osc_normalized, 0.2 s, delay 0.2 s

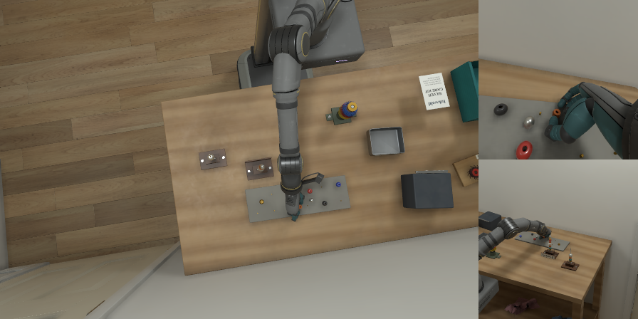R 663 -134 10, 22 40 -89, 88 -47 0, 11, tips 14 23 91, 14 57 91, 5 36 63. Base. Camera 579 -324 1011, -11 2 -99, 16 99 0

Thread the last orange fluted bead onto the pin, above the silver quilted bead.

[0.000, 0.000, 0.000, 0.000, 0.000, 0.000, 0.82, 0.000, 0.029, 0.003, 0.000, -0.032, 0.000, 0.000, 0.000, 0.000, 0.000, 0.000, 0.000]
